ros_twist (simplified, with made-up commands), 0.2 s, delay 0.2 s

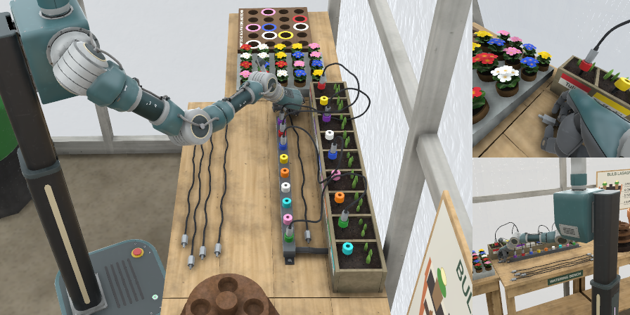R 704 13 6, 7 34 -94, 98 -20 0, 14, tips 17 26 106, 17 68 107, 6 43 74, -10 40 66, -21 39 60. Base. Camera -40 -1353 1192, 28 69 -67, 92 -40 -3

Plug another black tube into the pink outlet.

twist: {linear: {x: -0.001, y: 0.000, z: -0.004}, angular: {x: 0.00, y: 0.00, z: 0.00}}
gripper: {position: 0.014}
thumb: {thumb_x: 0.000, thumb_y: 0.011, thumb_z: 0.001}
index: {index_x: 0.000, index_y: 0.000, index_z: 0.000}
middle: {middle_x: 0.000, middle_y: 0.000, middle_z: 0.000}
ring: {ring_x: 0.000, ring_y: 0.000, ring_z: 0.000}
little: {little_x: 0.000, little_y: 0.000, little_z: 0.000}
cmd_vel: {linear: {x: 0.000, y: 0.000}, angular: {z: 0.00}}
